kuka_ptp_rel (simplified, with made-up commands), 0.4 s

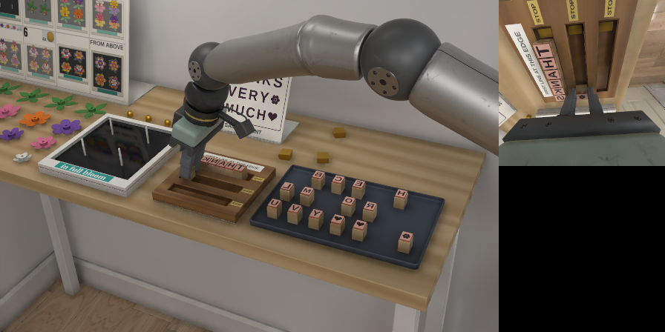R joints 4 63 -17 51 23 51 -21, 791 -130 41, 29 0 -96, 1 100 0, 21. Torso joints 471. Base. Camera 205 720 705, 40 -74 -55, -89 -45 -4

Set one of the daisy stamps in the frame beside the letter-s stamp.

PTP_REL {A1 0.06, A2 0.68, A3 0.03, A4 -0.84, A5 -0.01, A6 0.12, A7 0.19}
GRIP(0.0)
